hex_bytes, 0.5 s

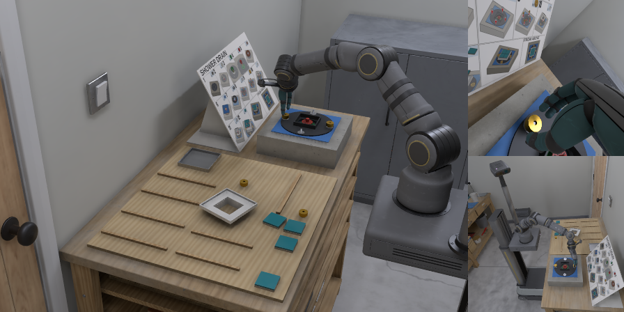R 182 829 1743, 0 100 1, 24 -1 97, 33, tips 12 17 104, 18 62 105, 3 62 105. Base. Camera 947, 1 50 86, 100 -2 0

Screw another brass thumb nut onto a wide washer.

9002F488C80080459C98D800800800800800800800800800800800800
